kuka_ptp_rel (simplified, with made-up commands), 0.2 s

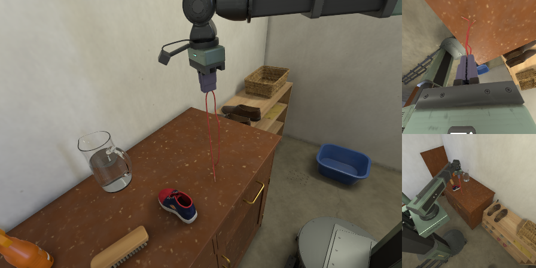R joints -31 93 93 0 -91 -35, 552 299 513, -1 0 -100, 91 -41 -1, 1. Torso joints 886. Camera 247 675 724, 55 -58 -61, -77 -62 -10

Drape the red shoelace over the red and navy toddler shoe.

GRIP(0.0)
SET_torso({t1 -20.9})
